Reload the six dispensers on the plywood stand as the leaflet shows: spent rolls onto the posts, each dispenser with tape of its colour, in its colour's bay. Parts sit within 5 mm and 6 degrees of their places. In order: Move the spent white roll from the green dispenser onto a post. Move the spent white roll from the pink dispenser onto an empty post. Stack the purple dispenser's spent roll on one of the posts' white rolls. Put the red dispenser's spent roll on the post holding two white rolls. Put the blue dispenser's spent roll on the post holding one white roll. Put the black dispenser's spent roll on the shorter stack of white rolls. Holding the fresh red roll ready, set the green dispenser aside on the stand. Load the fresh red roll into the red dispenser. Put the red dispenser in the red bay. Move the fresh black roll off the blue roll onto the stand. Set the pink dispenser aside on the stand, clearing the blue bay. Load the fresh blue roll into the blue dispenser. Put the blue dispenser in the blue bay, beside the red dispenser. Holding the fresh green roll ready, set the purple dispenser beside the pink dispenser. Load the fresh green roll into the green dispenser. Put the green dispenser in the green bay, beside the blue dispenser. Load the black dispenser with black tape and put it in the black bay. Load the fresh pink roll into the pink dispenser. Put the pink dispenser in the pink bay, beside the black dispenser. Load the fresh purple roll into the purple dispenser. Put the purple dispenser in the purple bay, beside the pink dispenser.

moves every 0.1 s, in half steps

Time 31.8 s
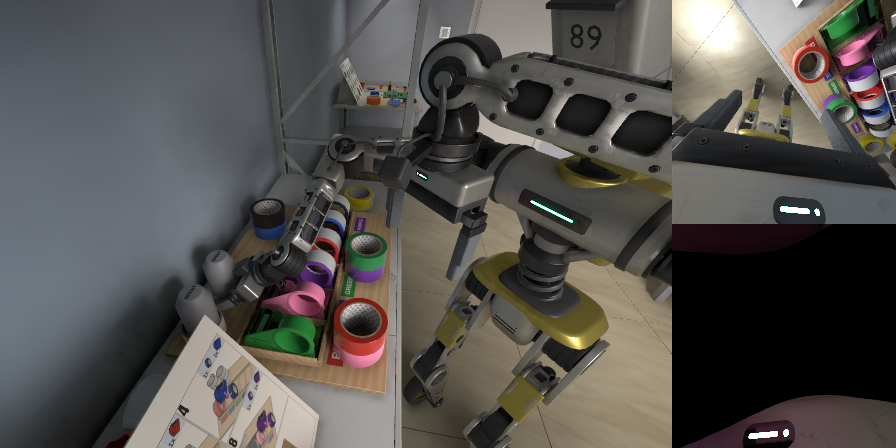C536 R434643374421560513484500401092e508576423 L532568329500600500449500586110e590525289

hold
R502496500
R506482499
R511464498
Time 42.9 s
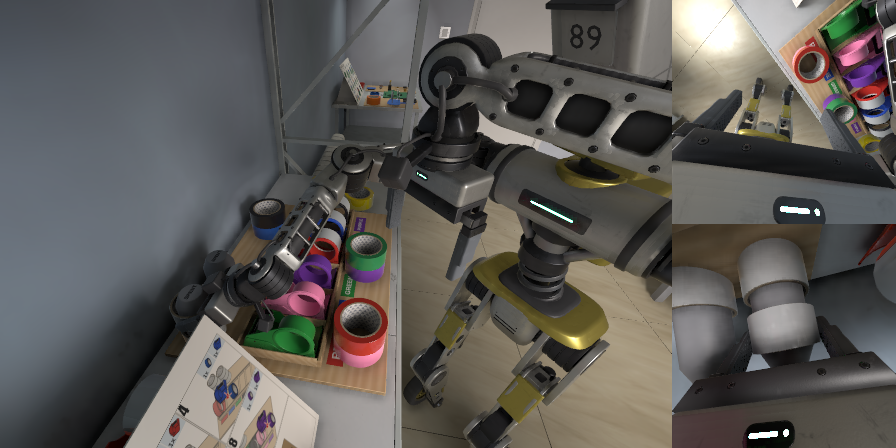C536 R430628348418556513484500401085e510573400 L532568329500600500449500586110e591525289

R500532500
R502516500
hold
hold
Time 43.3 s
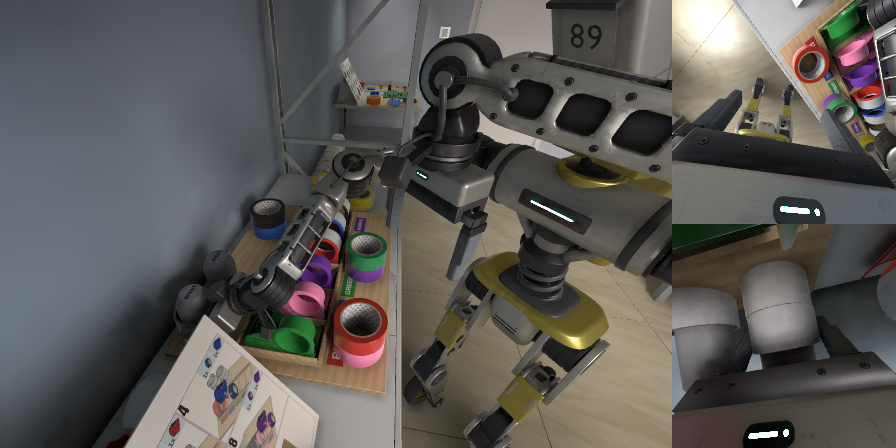C536 R430632348418556513484500401085e510575398 L532568329500600500449500586110e590525289

hold
R500502500500500500510
R500502500500500500507
hold
hold
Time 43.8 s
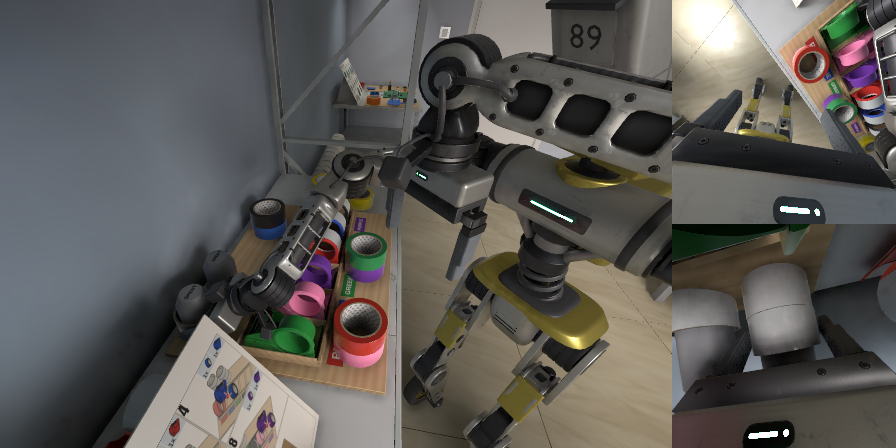C536 R430633348418556513484500401092e510576398 L532568329500600500449500586110e590525289

R502488498
R507472497
R521452499
R541434499
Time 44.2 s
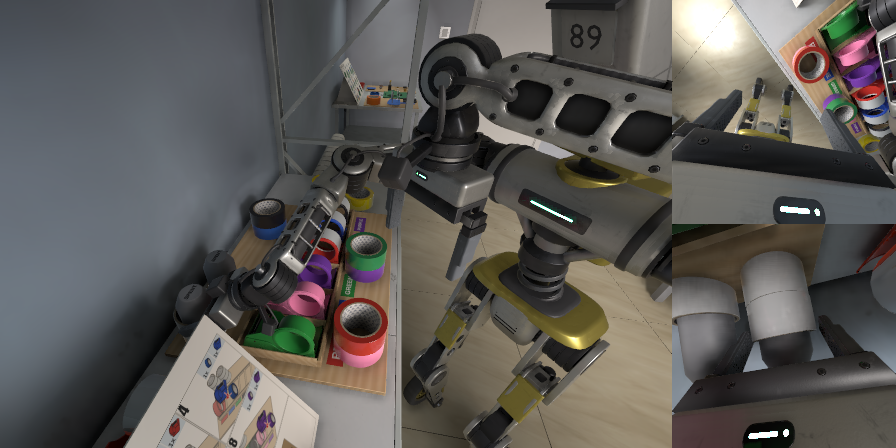C536 R432627348418556513484500401092e509572401 L532568329500600500449500586110e590525289

R559434511493506494500
R574452537484514488500
R579468559481518485500e498462582
R579478567477520483500e502470582
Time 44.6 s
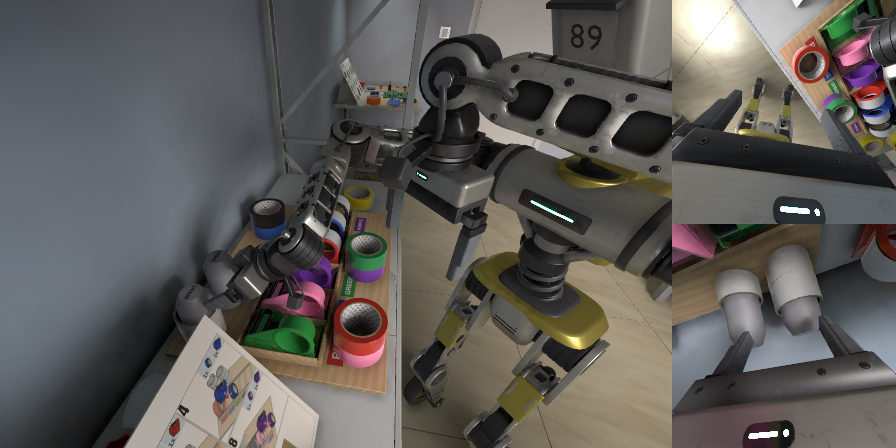C536 R447615355423562513476492403092e508562415 L532568329500600500449500586110e590526289

R573486566476522480500
R565490560476524480500
R556494553478524481500
R551496548478522481500
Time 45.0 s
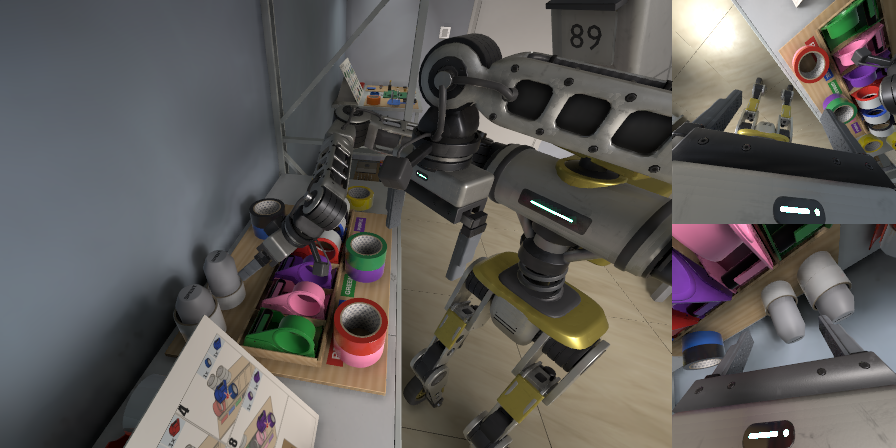C536 R462612368435575512459479411092e510560431 L532568329500600500449500586110e590525289

R547498545476522480500
R544500543475522482500
R538500539475522482500
R537502535476522480500
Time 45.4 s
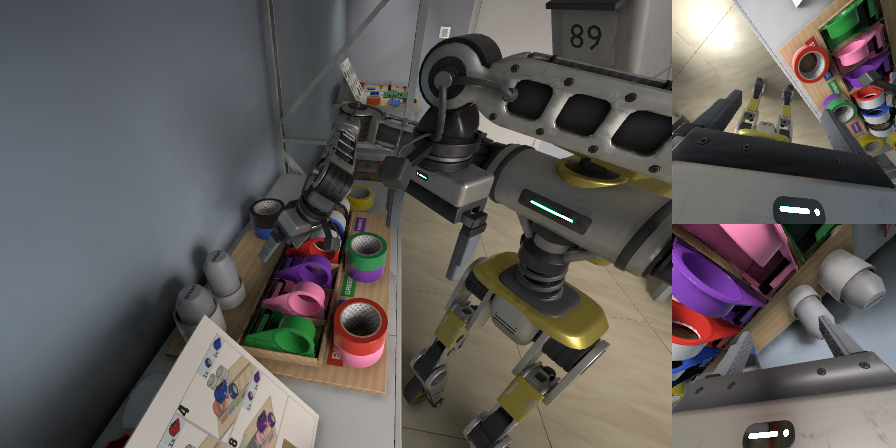C536 R472612377447585507442470424092e514562444 L532568329500600500449500586110e590525289

R536502533476522480500
R532504532476522480500
R530504531476522480500
R528504529475522482500
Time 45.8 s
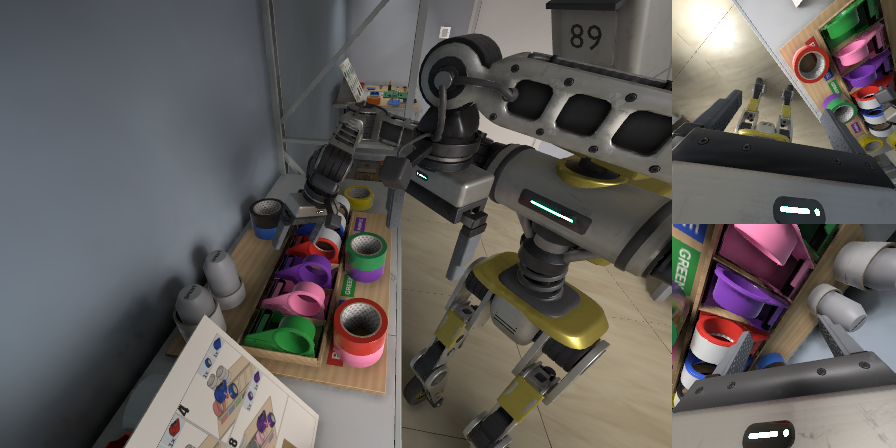C536 R479612384461592497426466442092e519565455 L532568329500600500449500586110e590525289

R528504529475522482500
R526506528475522482500
R524506530476522480500
R524506528476520480500
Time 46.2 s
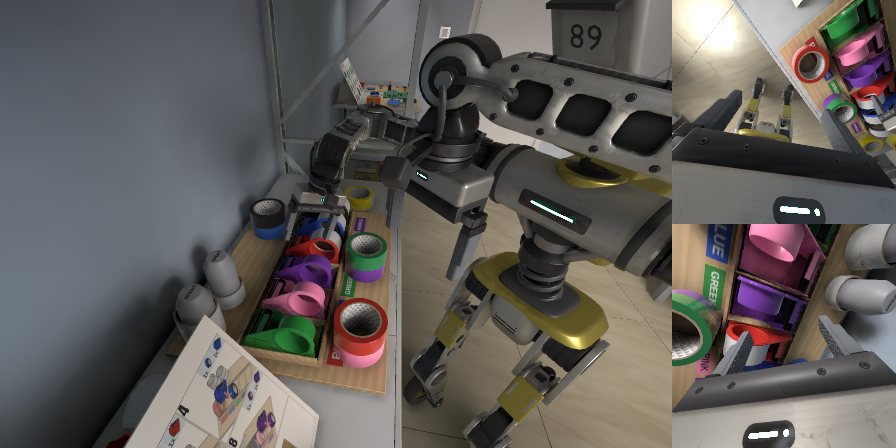C536 R485614391472595485413469462092e526568466 L532568329500600500449500586110e590525289

R524508528475520482500
R522508528475522482500
R521508527475522482500
R519508527477520483500
